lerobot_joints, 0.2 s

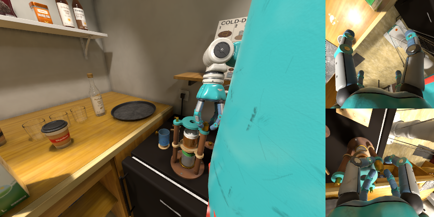R joints -39 66 25 138 87 -90 -35, 163 -407 250, -8 29 -95, 51 83 21, 32, tips 0 -23 123, 23 0 123, 0 23 123, -23 0 123. L joints 90 38 -65 86 -84 99 -23, 477 103 428, 0 0 -100, 0 -100 0, 126, tips 0 73 123, 73 0 123, 0 -73 123, -73 0 123. Torso joints 667. Base. Head -58 25. Camera 125 -78 445, 48 -77 -42, -85 -53 0
{"right_j1.pos": -38.8, "right_j2.pos": 66.4, "right_j3.pos": 24.6, "right_j4.pos": 138.4, "right_j5.pos": 87.0, "right_j6.pos": -89.7, "right_j7.pos": -34.9, "right_grip.pos": 25, "right_thumb_x.pos": 0.0, "right_thumb_y.pos": -22.6, "right_thumb_z.pos": 123.2, "right_index_x.pos": 22.8, "right_index_y.pos": 0.0, "right_index_z.pos": 123.4, "right_middle_x.pos": 0.0, "right_middle_y.pos": 22.6, "right_middle_z.pos": 122.8, "right_ring_x.pos": -22.6, "right_ring_y.pos": 0.0, "right_ring_z.pos": 123.4, "left_j1.pos": 90.5, "left_j2.pos": 38.0, "left_j3.pos": -65.5, "left_j4.pos": 86.3, "left_j5.pos": -84.0, "left_j6.pos": 98.9, "left_j7.pos": -22.6, "left_grip.pos": 100, "left_thumb_x.pos": 0.0, "left_thumb_y.pos": 72.7, "left_thumb_z.pos": 123.1, "left_index_x.pos": 72.8, "left_index_y.pos": 0.0, "left_index_z.pos": 123.1, "left_middle_x.pos": 0.0, "left_middle_y.pos": -72.8, "left_middle_z.pos": 123.1, "left_ring_x.pos": -72.8, "left_ring_y.pos": 0.0, "left_ring_z.pos": 123.1, "t1.pos": 667.1, "forward.pos": 0.0, "left.pos": 0.0, "turn_left.pos": 0.0, "pan.pos": -57.9, "tilt.pos": 25.0}

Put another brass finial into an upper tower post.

{"right_j1.pos": -39.3, "right_j2.pos": 67.3, "right_j3.pos": 28.4, "right_j4.pos": 139.1, "right_j5.pos": 90.2, "right_j6.pos": -91.3, "right_j7.pos": -34.0, "right_grip.pos": 33, "right_thumb_x.pos": 0.0, "right_thumb_y.pos": -27.6, "right_thumb_z.pos": 123.2, "right_index_x.pos": 27.7, "right_index_y.pos": 0.0, "right_index_z.pos": 123.4, "right_middle_x.pos": 0.0, "right_middle_y.pos": 27.7, "right_middle_z.pos": 122.8, "right_ring_x.pos": -27.7, "right_ring_y.pos": 0.0, "right_ring_z.pos": 123.3, "left_j1.pos": 90.5, "left_j2.pos": 38.0, "left_j3.pos": -65.5, "left_j4.pos": 86.3, "left_j5.pos": -84.0, "left_j6.pos": 98.9, "left_j7.pos": -22.6, "left_grip.pos": 100, "left_thumb_x.pos": 0.0, "left_thumb_y.pos": 72.7, "left_thumb_z.pos": 123.1, "left_index_x.pos": 72.8, "left_index_y.pos": 0.0, "left_index_z.pos": 123.1, "left_middle_x.pos": 0.0, "left_middle_y.pos": -72.8, "left_middle_z.pos": 123.1, "left_ring_x.pos": -72.8, "left_ring_y.pos": 0.0, "left_ring_z.pos": 123.1, "t1.pos": 667.1, "forward.pos": 0.0, "left.pos": 0.0, "turn_left.pos": 0.0, "pan.pos": -57.8, "tilt.pos": 25.0}
